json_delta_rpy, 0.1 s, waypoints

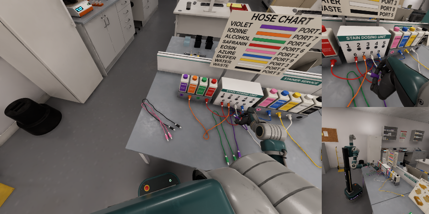R 311 -531 913, 43 20 -88, 42 -91 -1, 1, tips 17 35 106, 19 58 107, 6 45 63, -10 43 56, -22 42 50. Base. Head -15 56. Camera 118 -24 1514, 54 -14 -83, -26 -97 0

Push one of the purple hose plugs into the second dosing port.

{"arm": {"position": {"x": 37.9, "y": -3.8, "z": 5.3}, "rotation": {"roll": -0.3, "pitch": -0.2, "yaw": -28.4}, "grip": 0.00, "thumb": {"thumb_x": 2.5, "thumb_y": 15.5, "thumb_z": -8.0}, "index": {"index_x": 2.3, "index_y": -15.1, "index_z": -9.3}, "middle": {"middle_x": 0.0, "middle_y": -0.7, "middle_z": 0.6}, "ring": {"ring_x": 0.1, "ring_y": -0.4, "ring_z": 0.0}, "little": {"little_x": 0.5, "little_y": -0.2, "little_z": 0.3}}, "base": {"forward": -0.2, "left": -0.8, "turn_left": 0.0}, "head": {"pan": -0.2, "tilt": -0.1}}
